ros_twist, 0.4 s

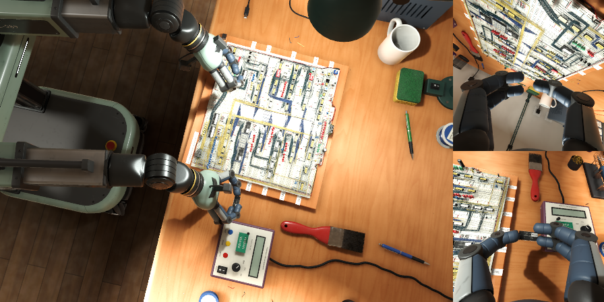R 759 -86 95, 70 -9 -71, 6 -98 18, 22, tips 0 -22 130, 12 15 130, -12 20 131. L 696 208 154, 64 -13 -76, -23 91 -35, 13, tips 0 16 130, 12 -14 131, -12 -14 131. Camera 742 -118 1010, -4 16 -99, 98 21 0

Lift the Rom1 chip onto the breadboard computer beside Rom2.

right_twist: {linear: {x: -0.030, y: 0.150, z: -0.038}, angular: {x: 0.00, y: 0.00, z: 0.00}}
right_gripper: {position: 0.018}
right_thumb: {thumb_x: 0.000, thumb_y: 0.000, thumb_z: 0.000}
right_index: {index_x: 0.000, index_y: 0.000, index_z: 0.000}
right_middle: {middle_x: 0.000, middle_y: 0.000, middle_z: 0.000}
left_twist: {linear: {x: 0.000, y: 0.000, z: 0.000}, angular: {x: 0.00, y: 0.00, z: 0.00}}
left_gripper: {position: 0.013}
left_thumb: {thumb_x: 0.000, thumb_y: 0.000, thumb_z: 0.000}
left_index: {index_x: 0.000, index_y: 0.000, index_z: 0.000}
left_middle: {middle_x: 0.000, middle_y: 0.000, middle_z: 0.000}
